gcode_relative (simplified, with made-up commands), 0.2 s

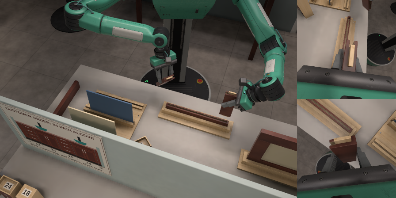R 536 -98 172, 23 13 -96, 44 -90 -1, 49. L 692 152 192, -25 -65 -72, -94 35 0, 19. Base. Camera 1449 -151 1177, -62 -2 -79, -1 100 -1

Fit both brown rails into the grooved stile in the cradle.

T1 G91 G1 X9.1 Y4.7 Z6.1 A2.3 B-4.4 C-6.7 S39.3
T2 G91 G1 X0.0 Y0.0 Z0.0 A0.0 B0.0 C0.0 S0.5
